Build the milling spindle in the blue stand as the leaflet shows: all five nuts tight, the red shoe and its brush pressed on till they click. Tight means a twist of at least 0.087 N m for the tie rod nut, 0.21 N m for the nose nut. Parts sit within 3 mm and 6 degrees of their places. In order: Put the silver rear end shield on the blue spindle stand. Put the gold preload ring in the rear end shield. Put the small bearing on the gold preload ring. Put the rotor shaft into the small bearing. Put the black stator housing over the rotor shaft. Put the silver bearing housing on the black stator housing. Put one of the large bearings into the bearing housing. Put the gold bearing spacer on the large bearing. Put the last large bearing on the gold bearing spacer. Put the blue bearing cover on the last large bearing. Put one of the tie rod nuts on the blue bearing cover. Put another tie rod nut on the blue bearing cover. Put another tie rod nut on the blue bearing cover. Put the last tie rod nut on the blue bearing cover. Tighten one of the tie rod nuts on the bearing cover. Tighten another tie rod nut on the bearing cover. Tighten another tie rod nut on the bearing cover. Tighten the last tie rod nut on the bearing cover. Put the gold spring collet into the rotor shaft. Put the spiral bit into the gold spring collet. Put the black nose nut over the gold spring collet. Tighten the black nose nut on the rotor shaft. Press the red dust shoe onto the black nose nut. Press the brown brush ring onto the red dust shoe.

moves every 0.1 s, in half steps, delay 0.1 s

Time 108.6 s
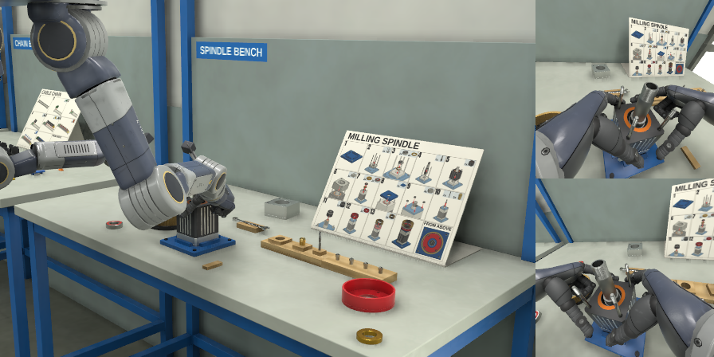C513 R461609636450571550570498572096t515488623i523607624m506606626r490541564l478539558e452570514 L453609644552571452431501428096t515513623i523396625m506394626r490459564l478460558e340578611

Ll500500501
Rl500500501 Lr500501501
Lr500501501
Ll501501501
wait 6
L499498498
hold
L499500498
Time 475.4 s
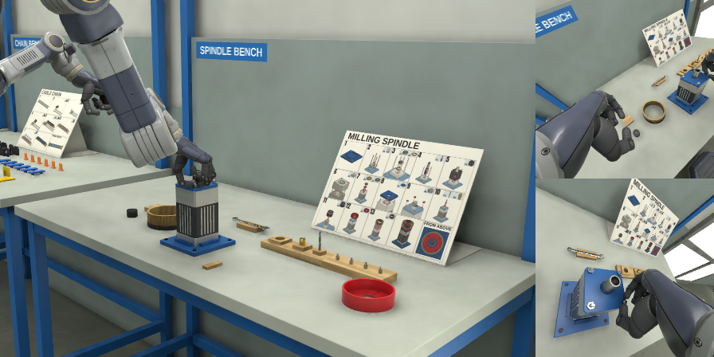C513 R458594629499600500591501541001t518535607i518559609m506544574r490541566l479539559e444551539 L386558693518594471414501449009t518470606i518436608m506457574r490460566l479461559e318542635

R502498499500400500500t500499499i500497498
R502500499502432499500t501504497i502494495m500500498r500500498l500500498
R501502497502470499500t501510495i502490493m500500497r500500497
R499502496500494500500t501510495i502490494m500500497l501500497
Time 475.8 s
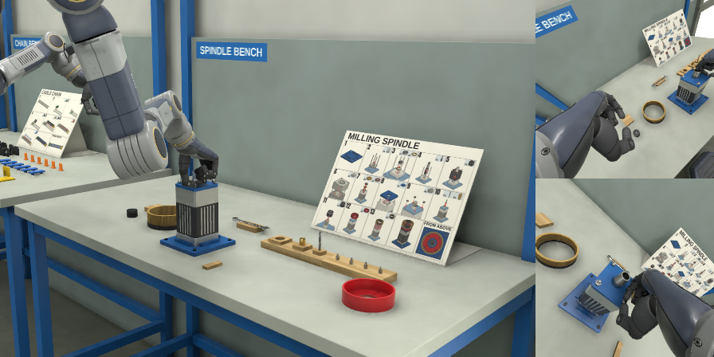C513 R458594629500600500560500580000t518536605i519557607m506543573r490541565l479539558e443552529 L387558693518594471414501449009t518470606i518436608m506457574r490460566l479461559e318542635

R499502496500508500500t501511495i502489494m500500497r500500497l501501497
R499504496501528502500m500500497r499500497
R498504494501550502500i502488494m500500497l500500498
R496504495498576501500m500500497r500500497l500500498
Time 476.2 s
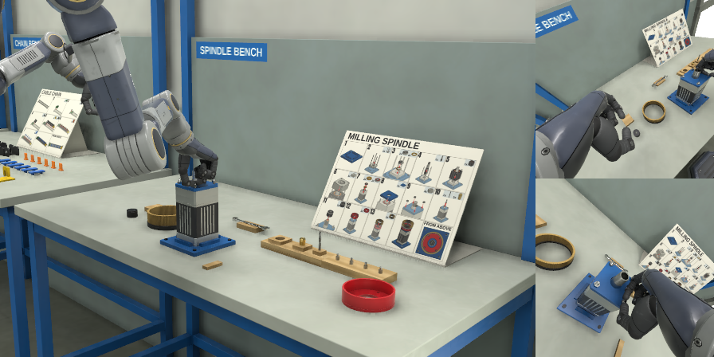C513 R458594629500600501570500571000t518536605i520557607m506544569r490541562l479540555e442552530 L386558693518594471414501449009t518470606i518436608m506457574r490460566l479461559e318542635

R496504495498596501500e523478583
R497504497500606500500i501488493m500500497r500501497l500501498
R497504497500608500500
R497504497498608501500t502511494m500500497r500501497l500501498
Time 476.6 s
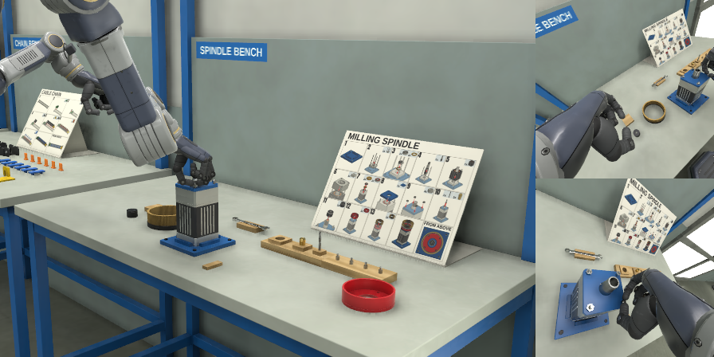C513 R458594628500600501600500499000t517536606i523556608m506544566r490541558l479541553e445547551 L386558693518594471414501449009t518470606i518436608m506457574r490460566l479461559e318541635

R497504499498606501500
R498504501500606500500
R498504501500602500500t502509496i497490494m500501499r500501499l500501499
R497502499498572501500t501504499i498496498r500501500l500501500
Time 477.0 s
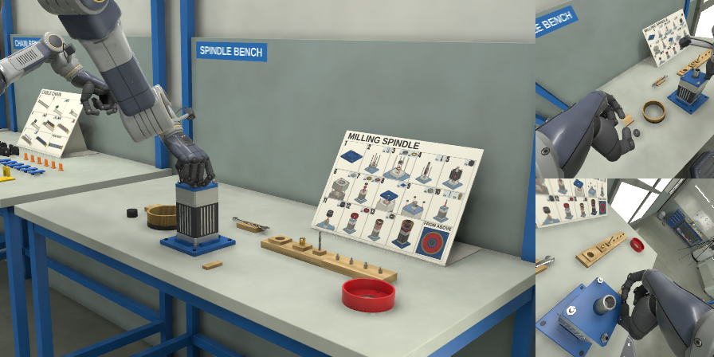C513 R457594629501600501571500429000t516536605i523555607m506544564r490542556l478541551e440538570 L386558693518594471414501449009t518470606i518436608m506457574r490460566l479461559e318541635

R497502499499534503500t501499500i501500500m500500501r500500501l500500501
R499502496501508502500t501497500i502502500l500499501
R499500496500494500500t501496501i502503500
R499498496500472500500t500495502i501504500e511510485
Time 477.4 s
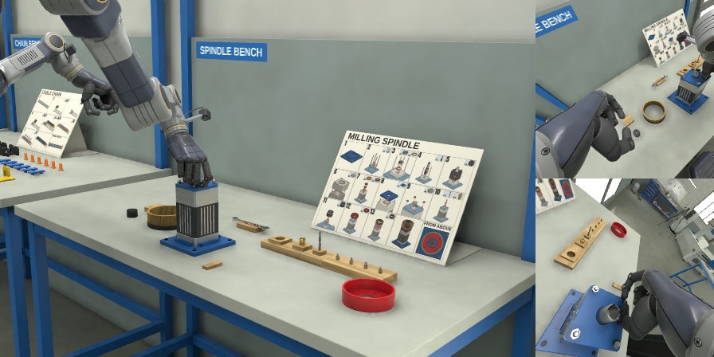C513 R457594629500600500562500422002t517534605i524557607m506544564r491542557l478541552e439536573 L386558693518594471414501449009t518470606i518436608m506457574r490460566l479461559e318542635

R499498496500450500500t500498500i499504500m500500502r500499502l500500501
R502500495500426500500t500499500i496504500m500499506r500499504l501499504
R502500495500406500500m500500506l501499503
R502498495500396500500i496501501m500500506
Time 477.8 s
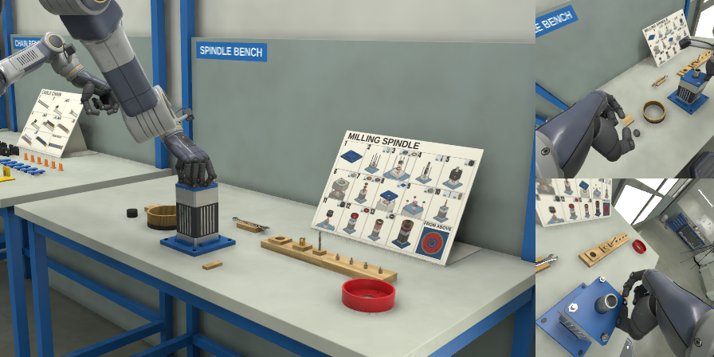C513 R457594629500600500593500464006t517531606i521562607m506543569r491541561l479540555e443543560 L386558693518594471414501449009t518470606i518436608m506457574r490460566l479461559e318542635

R502498495502394499500t500503501i497497501m500501505r499500505l500499505e520536401
R501500497502392499500t500504500i498496500
R499500498500392500500t500504500i499495499m500500502
R502500499500396500500t500503500i500495500
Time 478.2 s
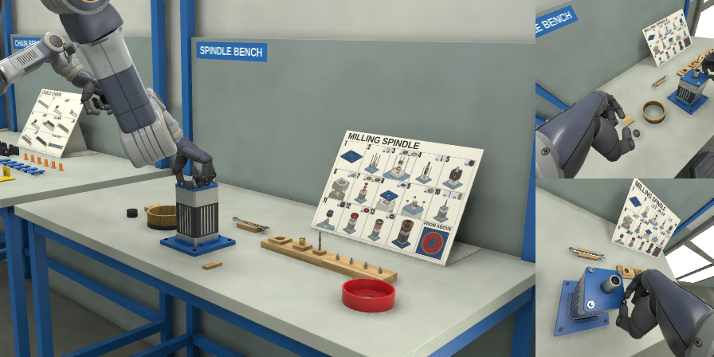C513 R458594628499600500590501543002t517535606i518559608m506544574r490541565l478539560e444551539 L386558693518594471414501449009t518470606i518436608m506457574r490460566l479461559e318542635

R502500499502400499500i501495500e488512428
R502500499502432499500t500499500i500499500
R501500497502474499500t501501498i501496497m500500499l501500499
Rt501506495i501492494m500500497r500500497l501500497
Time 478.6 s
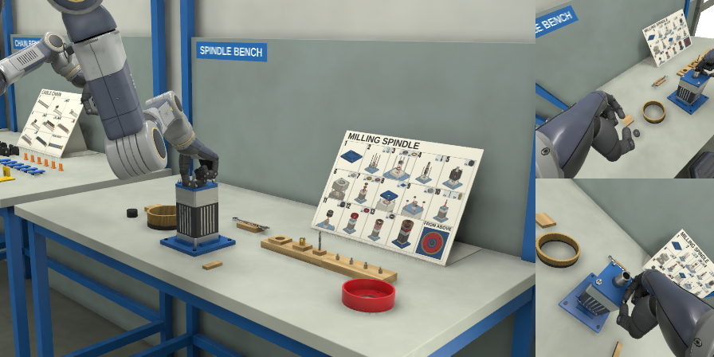C513 R458594629500600500559500581001t517535606i518558609m506543574r490541566l478539560e443552529 L386558693518594471414501449009t518470606i518436608m506457574r490460566l479461559e318542635

Rt501506496i501493495
R499500496500504500500t501505498m500500497r500500497
R498502494500534500500m500500497r500500497l501501497
R498502494499572503500t501506498i502493496m500500497
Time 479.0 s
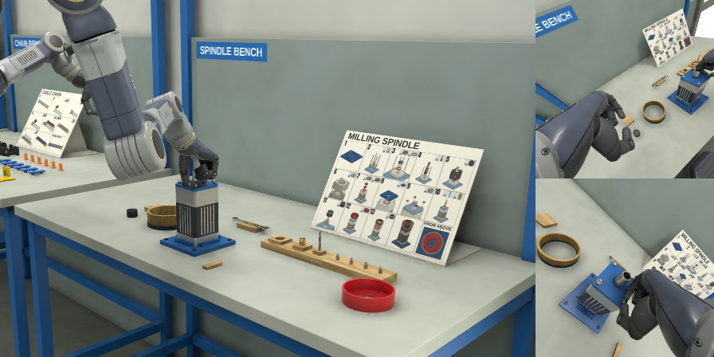C513 R458594629500600500567500574000t518536605i518557608m506543570r490541562l479539556e442552530 L386558693518594471414501449009t518470606i518436608m506457574r490460566l479461559e318542635

R498502494498592501500t501507497i502491495m500500497r500500497
R497502497500598500500t501508496i502490494m500500497r500501497l500500498e520478587
R497502497500600500500t501509496i502489494m500500497l500500498
R497502497500600500500m500500497r500501497l500500498
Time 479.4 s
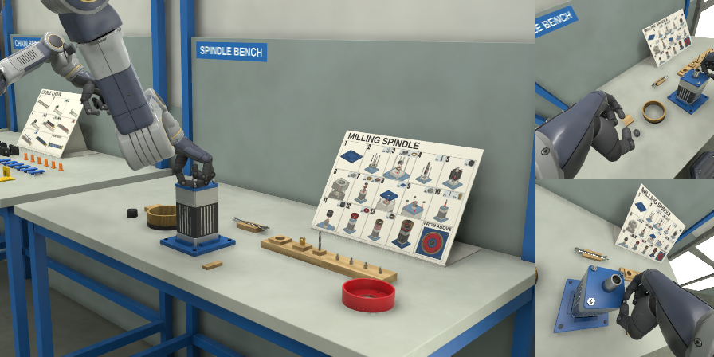C513 R458594628500600500599500513000t518536605i519557607m506544567r490541559l479540553e445548547 L386558693518594471414501449009t518470606i518436608m506457574r490460566l479461559e318542635

R497502499500598500500m500500497l500501498
R498502501500598500500m500501498r500501498
R498502501498600501500
R498502501498598501500t503508497m500501499l500501499
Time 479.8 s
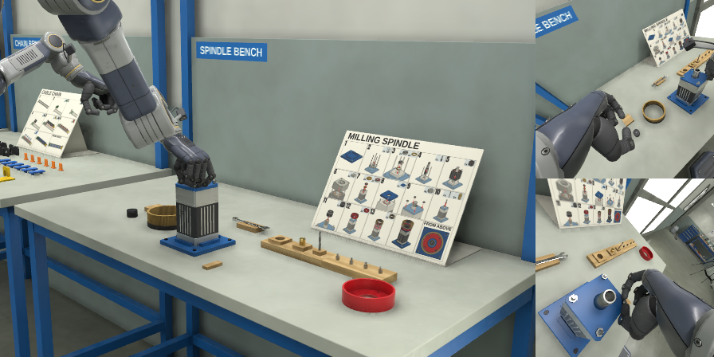C513 R457594629500600501582500443000t515536604i523556607m506544564r490542557l478541551e441541566 L386558693518594471414501449009t518470606i518436608m506457574r490460566l479461559e318542635

R497502497498568501500t501503499i498496498l500501500
R499500496501532502500t500499500i500501500m500499501r500499501l500500501
R499500496501508502500t500497501i501502500m500499501l500499501
R499498496500496500500t500496501i501504500
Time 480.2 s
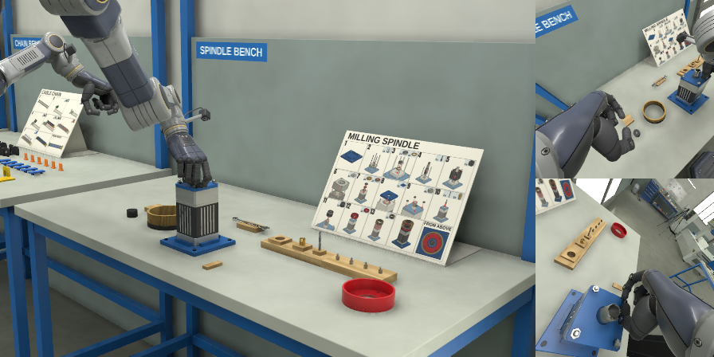C513 R457594629500600500560500420000t515536604i523557607m506544564r490541557l478541552e439536573 L386558693518594471414501449009t518470606i518436608m506457574r490460566l479461559e318542635

R499498496500476500500t500496501i501504500e511508485
R500498496500452500500t501498500i500504500m500500502r500500501l501500501
R502498495500428500500t502499501i498503501m500500506r500499504
R502498495500408500500i496502501m500500506l501499506
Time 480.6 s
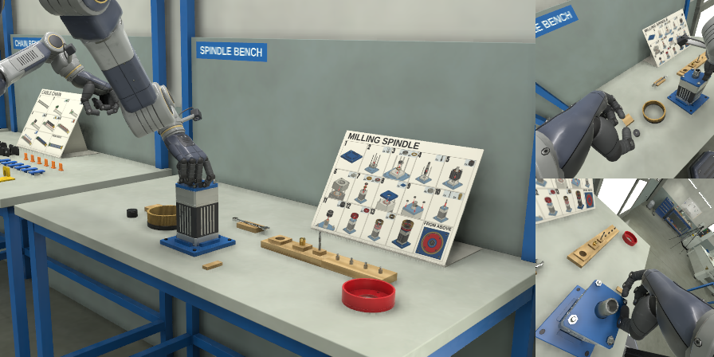C513 R457594629500600500584500445006t516532605i523562608m506544566r490541559l478541553e442541566 L386558693518594471414501449009t518470606i518436608m506457574r490460566l479461559e318542635

R502500495500398500500i496501500m500500506
R502500495500396500500t501502501i496497500m500500505r500500506l500499506e520534405
R501500497500396500500t501505500i498495499m500500504
R501500497500396500500i499495500
